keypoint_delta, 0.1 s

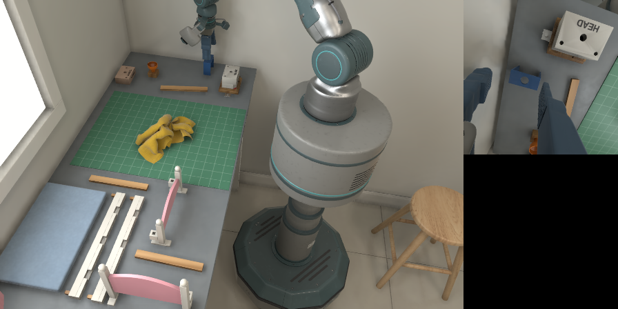R -59 864 1327, 1 100 0, -18 0 -98, 79. Base. Camera 958, 3 73 68, 100 -5 0

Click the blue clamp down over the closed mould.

R501508500499501501499501501 B500500500
